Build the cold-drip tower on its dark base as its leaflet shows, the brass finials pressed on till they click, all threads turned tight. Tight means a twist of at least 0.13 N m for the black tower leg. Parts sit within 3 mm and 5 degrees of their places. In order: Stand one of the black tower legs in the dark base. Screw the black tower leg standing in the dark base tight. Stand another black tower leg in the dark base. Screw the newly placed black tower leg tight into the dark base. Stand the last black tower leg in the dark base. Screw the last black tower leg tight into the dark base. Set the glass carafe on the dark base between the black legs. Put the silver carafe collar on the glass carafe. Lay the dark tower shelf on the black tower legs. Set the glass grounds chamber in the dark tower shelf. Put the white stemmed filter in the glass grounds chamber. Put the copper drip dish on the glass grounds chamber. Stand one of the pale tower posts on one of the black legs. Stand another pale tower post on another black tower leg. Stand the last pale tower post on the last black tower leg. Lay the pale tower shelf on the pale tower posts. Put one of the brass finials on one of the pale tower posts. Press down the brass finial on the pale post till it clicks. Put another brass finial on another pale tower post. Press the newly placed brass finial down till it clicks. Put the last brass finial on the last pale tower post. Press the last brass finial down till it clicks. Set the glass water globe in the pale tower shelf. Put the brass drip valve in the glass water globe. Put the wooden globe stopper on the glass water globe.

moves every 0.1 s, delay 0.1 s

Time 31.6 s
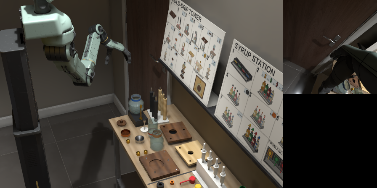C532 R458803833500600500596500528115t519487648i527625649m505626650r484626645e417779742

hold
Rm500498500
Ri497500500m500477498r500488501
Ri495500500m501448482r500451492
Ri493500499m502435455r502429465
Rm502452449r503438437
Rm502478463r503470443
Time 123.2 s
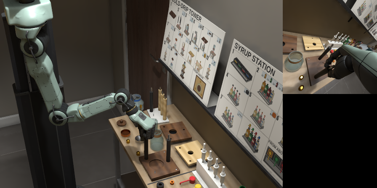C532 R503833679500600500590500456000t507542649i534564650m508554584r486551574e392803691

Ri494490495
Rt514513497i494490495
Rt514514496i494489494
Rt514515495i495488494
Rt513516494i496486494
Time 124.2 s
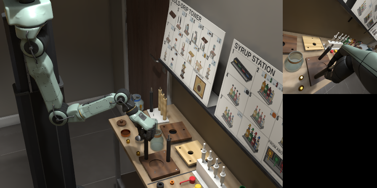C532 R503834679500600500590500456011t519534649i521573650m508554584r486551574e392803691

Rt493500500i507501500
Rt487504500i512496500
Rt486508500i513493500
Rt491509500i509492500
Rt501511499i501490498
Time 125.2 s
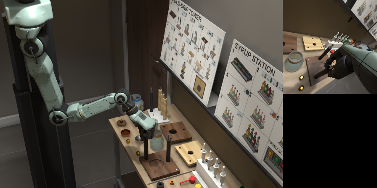C532 R503833679500600500590500456000t507542649i533564650m508554584r486551574e392803691

Rt514511497i495490495
Rt514513496i494489494
Rt514514495i494488494
Rt514515495
Rt513517495i497486495
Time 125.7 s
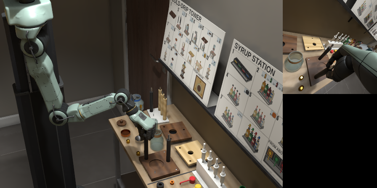C532 R503834679500600500590500456006t513536649i526569650m508554584r486551574e392803691

Ri499486495
Rt503500500i497503500
Rt501497500i499505500
Rt500496499
Rt496498500i505502500
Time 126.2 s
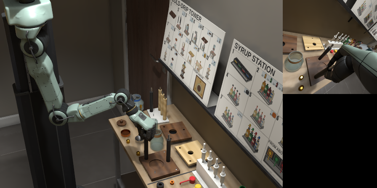C532 R503834679500600500590500456010t518534649i521573650m508554584r486551574e392803691

Rt489502500i510499500
Rt486507500i514494500
Rt488509500i512493500
Rt497510499i504491499
Rt506512499i496488497
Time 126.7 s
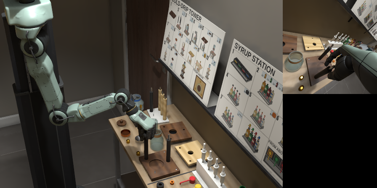C532 R503834679500600500590500456004t504539649i537569650m508554584r486551574e392803691

Rt512515498i491484495
Rt515510499i494489496
Ri495490496
Rt514510498i495490495
Rt514511497i494490495
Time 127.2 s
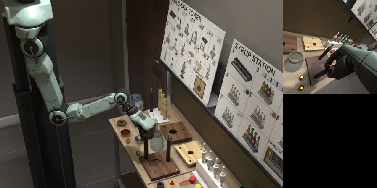C532 R503834679500600500590500456000t507540649i533564650m508554584r486551574e392803691

Rt514513496
Rt515514495i495488494
Ri496488494
Rt513517495i496487494
Rt512518495i497486495
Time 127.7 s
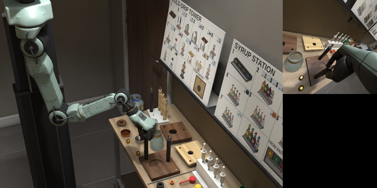C532 R503834679500600500590500456006t514536649i526569650m508554584r486551574e392803691

Rt505500500i496502500
Rt503498499i498504500
Rt501496499i500505500
Rt497498500i503503500
Rt491501500i508500500
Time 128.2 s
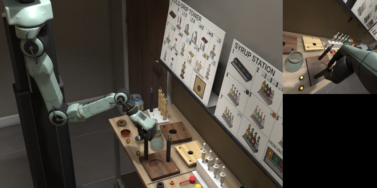C532 R503834679500600500590500456013t519533648i522574650m508554584r486551574e392803691

Rt487505500i513496500
Rt487508500i513493500
Rt493509500i507492500
Rt503511499i499489498
Rt511514498i493485495
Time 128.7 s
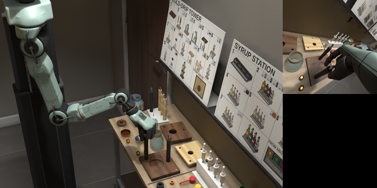C532 R503834679500600500590500456002t504540649i537568650m508554584r486551574e392803691

Rt513515497i492485494
Rt514509499i494490496
Rt514509499
Rt515510498i495490495
Rt514512497i494489495
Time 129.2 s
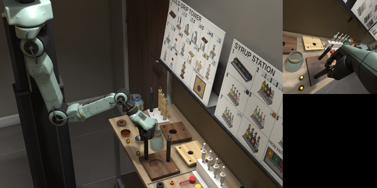C532 R503834679500600500590500456000t508540649i532565650m508554584r486551574e392803691

Rt515513496
Rt514515495i494488494
Rt513516495
Rt512517494i497486494
hold
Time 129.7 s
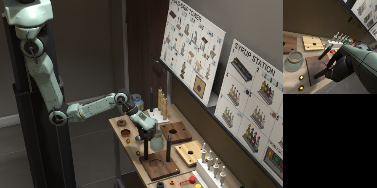C532 R503834679500600500590500456007t516536649i523570650m508554584r486551574e392803691

Rt503499499i499503500
Rt501497500i500506500
Rt499497500i501505500
Rt494499500i506502500
Rt488503500i511497500
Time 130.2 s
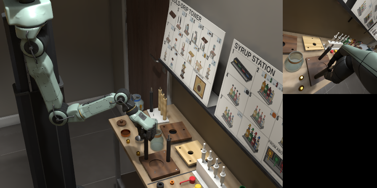C532 R503833679500600500590500456013t519533649i522575650m508554584r486551574e392803691

Rt485507500i513493500
Rt490509500i510492500
Rt498510500i502491499
Rt508513499i495487497
Rt513515498i492485495
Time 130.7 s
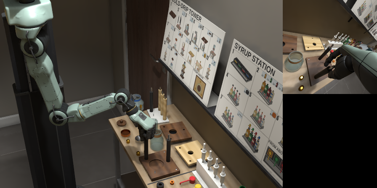C532 R503834679500600500590500456000t504541649i536565650m508554584r486551574e392803691

Rt514509499i494490497
Rt514509499i495491496
Rt515510498i495490495
Rt514512497i495490495
Rt514513496i494489494
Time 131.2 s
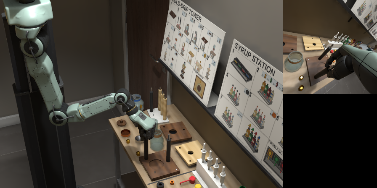C532 R503833679500600500590500456001t509540649i532566650m508554584r486551574e392803691

Rt514514495
Rt514515495i495487494
Rt514517495
Ri498486495
Rt504500499i498502500
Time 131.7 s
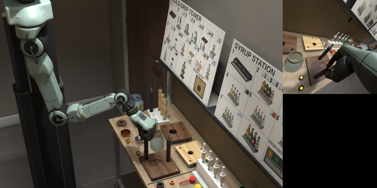C532 R503834679500600500590500456007t517536649i523570650m508554584r486551574e392803691

Rt502497499i499505500
Rt500496499i500505500
Rt497498500i504503500
Rt490502500i509499500
Rt486506500i513495500
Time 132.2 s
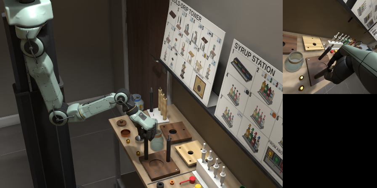C532 R503834679500600500590500456014t517532649i524575650m508554584r486551574e392803691

Rt487509500i512492500
Rt494509500i505492500
Rt504512499i497489497
Rt511514498i492485495
Rt515510499i494489496
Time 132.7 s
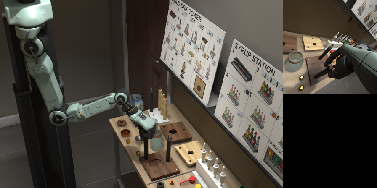C532 R503834679500600500590500456000t505543649i534564649m508554584r486551574e392803691

hold
Ri495490496
Rt513510497
Rt513511496i494489494
Rt514513495i494489494
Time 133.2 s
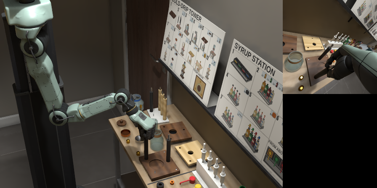C532 R503834679500600500590500456001t509540649i531566650m508554584r486551574e392803691

Rt514514495
Rt513516495i496487495
Rt512518495
Rt505501500i497502500
Rt503499500i499503500
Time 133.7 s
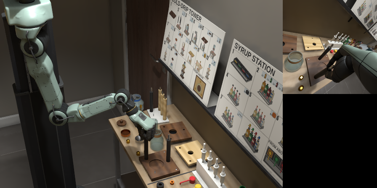C532 R503834679500600500590500456008t517536649i522570650m508554584r486551574e392803691

Rt502496500i500505500
Rt499497500i502503500
Rt493500500i507501500
Rt487504500i511497500
Rt486508500i513493500
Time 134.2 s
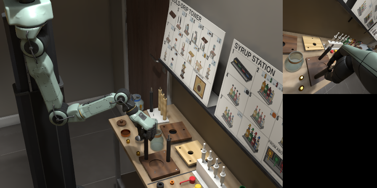C532 R503834679500600500590500456013t515532649i526575650m508554584r486551574e392803691

Rt491509499i508492499
Rt501511499i501490498
Rt509514498i494486496
Rt513515498i492485495
Rt514510499i494490497
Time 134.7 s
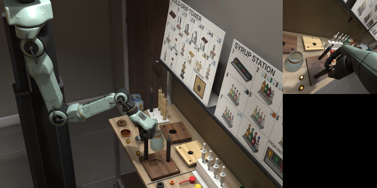C532 R503834679500600500590500456000t505542649i534564649m508554584r486551574e392803691

Rt514509499
Rt515510498i495490496
Rt515512497i495490495
Rt514513496i494489494
Rt514515495i495488494
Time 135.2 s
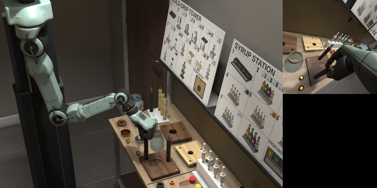C532 R503833679500600500590500456004t510538650i530567650m508554584r486551574e392803691

Rt513516494i495487494
Rt512517494
Ri499486495
Rt504516496i501488496
Rt502506498i500497498
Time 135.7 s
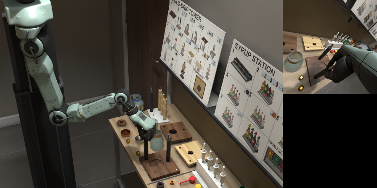C532 R503834679500600500590500456008t518535649i522570650m508554584r486551574e392803691

Rt501497500i500505500
Ri500505500
Rt501497500
hold
hold
hold
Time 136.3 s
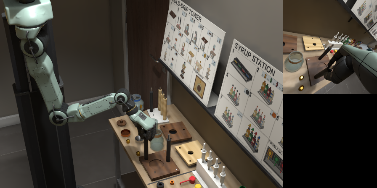C532 R503834679500600500590500456014t519532649i522575650m508554584r486550574e392803691

Rt500501500i499502500m500499502r500499501
Rt501502500i499503500m500500503r500498505
hold
Rt500503500i499498500m500499504r500499505
Rt500505500i500496500r500500502
Rt500501500
Ri501495500
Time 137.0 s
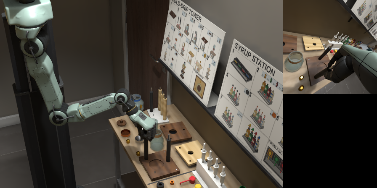C532 R503834679500600500590500456010t520534649i521575650m508553589r486548580e392803691

hold
Ri500496500
Rt500505499
Rt501511497i501492497m500500497r500500497
Rt501517496i502487495m500499496r500500496
Rt501517496i502486495
Rm500500496r500500497
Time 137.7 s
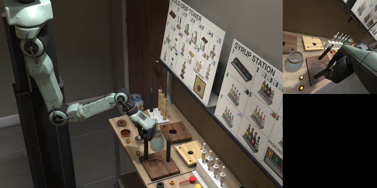C532 R503834679500600500590500456007t520535648i521571650m508553587r486549577e392803691

Rm500500496r500500497
Rm500500496r500500497
Rm500500496r500501497
Rm500500496r500501497
hold
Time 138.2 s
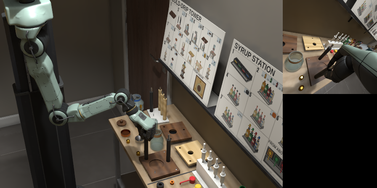C532 R503834679500600500590500456007t519536649i521571650m508552582r486549573e392803691

Rm500500497r500501497
hold
Rm500501498r500501497
hold
hold
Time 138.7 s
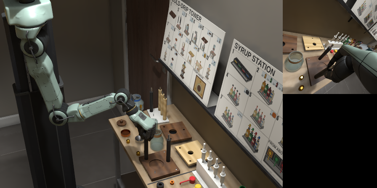C532 R503834679500600500590500456007t519536649i521571650m508553577r486551568e392803691

Rt502512497i502488496m500500501r500500501
Rt500499500i500502500m500499503r500499503
Rt499495500i501505500m500499504r500499504
Rt494497500i505504500m500500504
Rt489501500i511500500m500500503r500500503
Rt485506500i513494500
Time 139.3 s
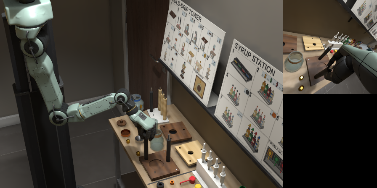C532 R503834679500600500590500456013t516532649i524575650m508553581r486550571e392803691

Rt488508500i512492500m500500502r500500502
Rt497510500i504491499
Rt506513499i496488497m500500502r500500502
Rt512515498i491484495
Rt514509499i493489496
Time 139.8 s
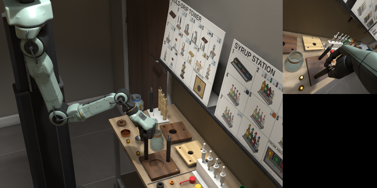C532 R503834679500600500590500456000t505543649i535564649m508553584r486550574e392803691

Rt514508499i495491497m500500501
Ri496491496
Rt514511497i495490495
Rt514512496
Rt514513495i494489494r500499501
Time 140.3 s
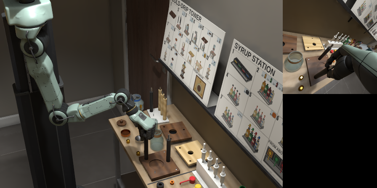C532 R503834679500600500590500456001t509539649i531567650m508552585r486550575e392803691

Rt514515495
Rt514516495i496487494
Ri498486495
Rt505500500i496502500
Rt502498499i498504500
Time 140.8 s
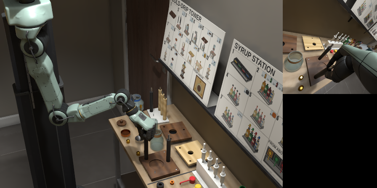C532 R503834679500600500590500456007t518535649i523570650m508552585r486549576e392803691

Rt501496500i499506500m500500501
Rt498498500i503503500
Rt492500500i509500500
Rt486505500i513495500
Rt486508500i513493500
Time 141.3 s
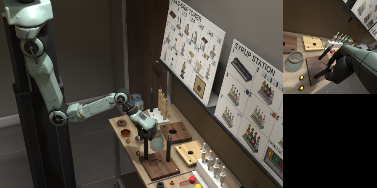C532 R503834679500600500590500456012t514532649i527575650m508552586r486549576e392803691

Rt493509500i507492500
Rt503511499i499489498
Rt511514499i493485496
Rt513515498i492485495
Rt514509499i494490496
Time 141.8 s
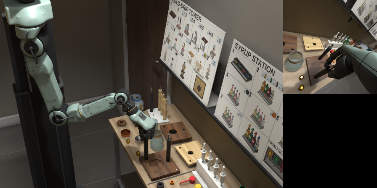C532 R503834679500600500590500456000t506542649i534563649m508552586r486549576e392803691

Ri495491496
Rt515510498i495491495
Rt514512497i494490495
Rt515513496i494489494
Rt514514495i494488494
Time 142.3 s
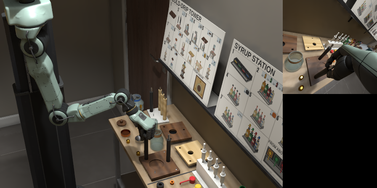C532 R503834679500600500590500456003t510538649i530567650m508552586r486549576e392803691

Rt513516495i496487494
Rt512517495i497486495
Ri499486495
Rt503499499i498503500
Rt501496499i500505500
